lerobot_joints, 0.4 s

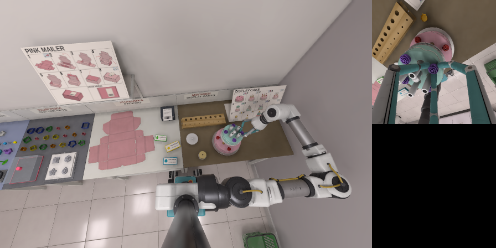R joints 92 93 -90 107 -76 88 -8, 372 -403 228, -1 24 -97, -92 -37 -8, 21, tips 0 -18 199, 14 8 198, -14 8 199. Torso joints 406. Base. Camera 46 -13 1108, 42 -1 -91, -3 -100 -1
{"j1.pos": 91.7, "j2.pos": 92.5, "j3.pos": -90.4, "j4.pos": 107.1, "j5.pos": -76.3, "j6.pos": 87.8, "j7.pos": -8.1, "grip.pos": 12, "thumb_x.pos": 0.0, "thumb_y.pos": -18.0, "thumb_z.pos": 199.0, "index_x.pos": 14.4, "index_y.pos": 7.7, "index_z.pos": 198.3, "middle_x.pos": -14.4, "middle_y.pos": 8.2, "middle_z.pos": 198.7, "t1.pos": 405.6, "forward.pos": 0.0, "left.pos": 0.0, "turn_left.pos": 0.0}

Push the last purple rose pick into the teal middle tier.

{"j1.pos": 91.8, "j2.pos": 92.6, "j3.pos": -90.3, "j4.pos": 107.1, "j5.pos": -76.3, "j6.pos": 87.9, "j7.pos": -8.0, "grip.pos": 18, "thumb_x.pos": 0.0, "thumb_y.pos": -24.6, "thumb_z.pos": 199.2, "index_x.pos": 19.8, "index_y.pos": 11.1, "index_z.pos": 198.7, "middle_x.pos": -20.5, "middle_y.pos": 11.4, "middle_z.pos": 199.0, "t1.pos": 405.6, "forward.pos": 0.0, "left.pos": 0.0, "turn_left.pos": 0.0}
